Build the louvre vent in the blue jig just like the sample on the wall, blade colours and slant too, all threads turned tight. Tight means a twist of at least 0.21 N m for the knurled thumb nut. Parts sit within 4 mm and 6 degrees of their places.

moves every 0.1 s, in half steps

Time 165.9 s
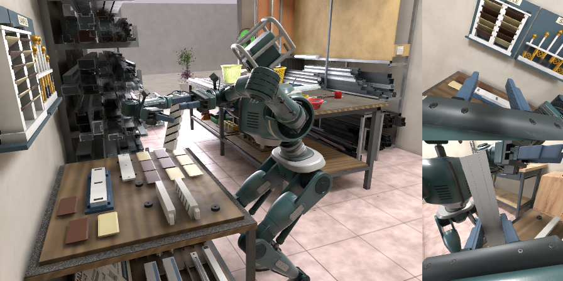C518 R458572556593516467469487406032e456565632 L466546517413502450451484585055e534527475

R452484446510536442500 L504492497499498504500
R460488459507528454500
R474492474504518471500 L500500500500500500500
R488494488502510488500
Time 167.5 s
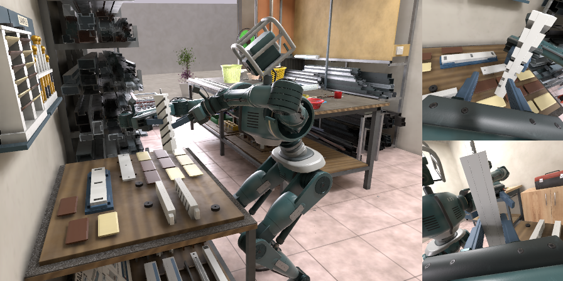C518 R451570548586492450451504413032e456573629 L461571536414548518521501598055e548535463

L497566549494560460500
L500548538496548470500
L500530524497532482500
L502516512499516490500
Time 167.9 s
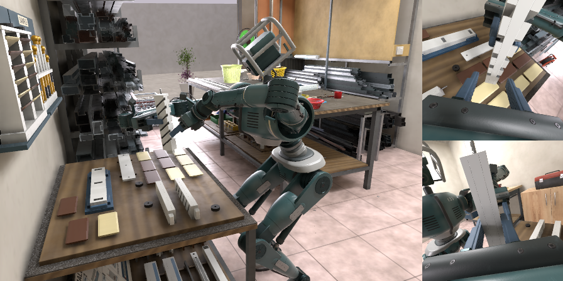C518 R451570548586492450451504413032e456573629 L461581542433563539548497587055e546534465

L501506504
hold
hold
L487502508
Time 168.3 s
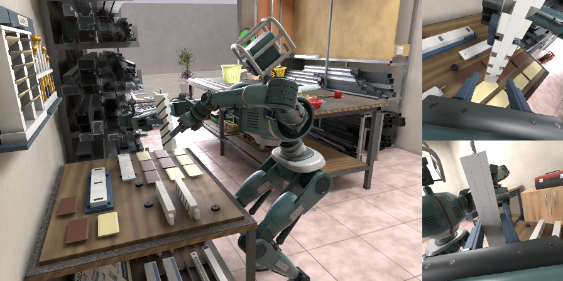C518 R451570548586492450451504413032e456573629 L461581543434564540549496587055e545534465

L474506518498498498500
L465518523
L465530523
L467532521
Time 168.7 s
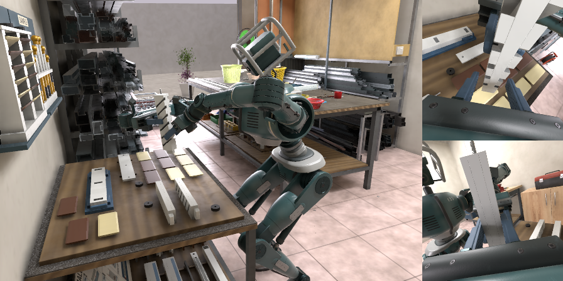C518 R451570548586492450451504413032e456573629 L454585547435565539548497587055e537534469

L472526516500500500464
L485516508
L494506503
L500500500
